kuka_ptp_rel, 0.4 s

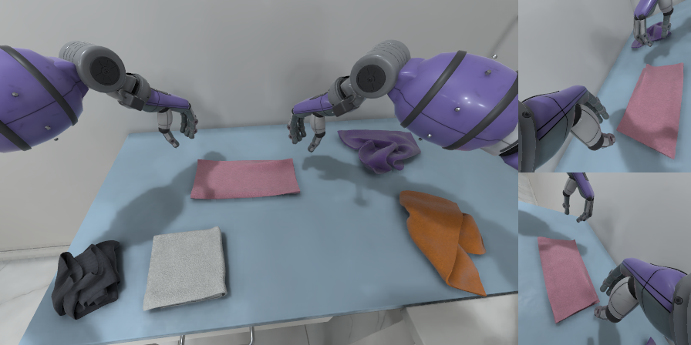R joints 101 49 -68 97 73 -64 10, 587 -157 942, 0 0 -100, 81 59 -1, 29, tips 15 25 125, 21 69 126, 4 69 125, -13 70 122. L joints 110 41 -78 82 84 -58 -3, 633 137 943, 0 0 -100, -75 66 0, 29, tips 15 -25 124, 21 -69 125, 4 -69 125, -13 -70 122. Torso joints 390. Base. Head -6 46. Camera 179 -8 1271, 69 -7 -72, -10 -100 0

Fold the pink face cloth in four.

R: PTP_REL {A1 1.66, A2 -5.66, A3 -1.04, A4 -9.71, A5 8.41, A6 0.65, A7 -16.65}
R: GRIP(36.0)
L: PTP_REL {A1 -1.68, A2 1.08, A3 0.93, A4 7.11, A5 3.19, A6 -0.87, A7 -6.38}
L: GRIP(35.7)
